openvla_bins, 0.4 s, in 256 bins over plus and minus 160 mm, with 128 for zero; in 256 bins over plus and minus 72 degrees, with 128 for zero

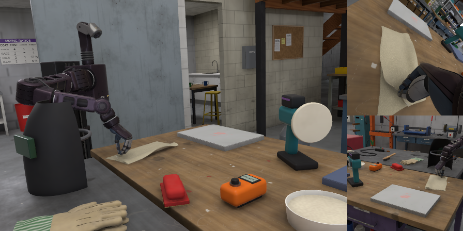R -208 146 1137, -14 98 16, 99 13 10, 0, tips 12 29 105, 16 41 105, 3 40 105, -11 38 102, -23 40 92. Camera 363, -6 -98 -18

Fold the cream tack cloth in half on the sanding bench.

128 128 128 128 128 128 1 128 126 129 128 130 129 128 130 129 128 130 129 127 130 128
